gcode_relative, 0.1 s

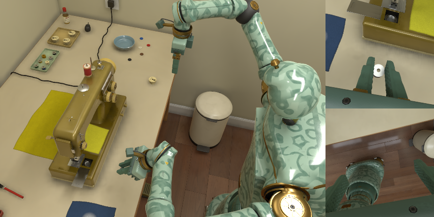R 490 -283 347, 0 0 -100, 0 -100 0, 110. L 605 91 105, 71 2 -70, 2 -100 -1, 19. Camera 409 609 1093, 9 -65 -76, -97 -21 7

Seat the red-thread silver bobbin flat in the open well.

T2 G91 G1 X21.4 Y-1.3 Z2.8 A0.0 B0.0 C0.0 S0.0
